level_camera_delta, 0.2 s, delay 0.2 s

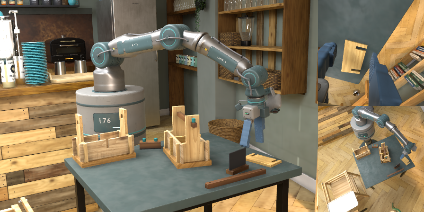R 370 416 1382, 10 99 9, 75 -13 65, 80. Base. Camera 481, -1 19 98, 100 3 0

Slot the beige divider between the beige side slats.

R497537491500500500500
